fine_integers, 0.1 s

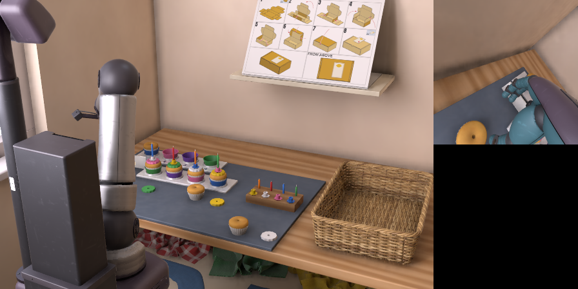R 495 343 96, 1 0 -100, 88 48 1, 66, tips 15 7 124, 24 87 125, 6 88 125, -10 40 66, -21 39 59. Camera -892 -821 830, 81 46 -37, 49 -87 -2
49479,34342,9640,16024,26960,77,6579,1485,669,12446,2383,8727,12518,635,8769,12487,-963,4043,6617,-2098,3917,5942

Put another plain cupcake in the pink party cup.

45489,34150,8456,16025,26998,5,6563,1494,609,12364,2377,8694,12520,630,8774,12482,-965,4042,6623,-2160,3925,5880
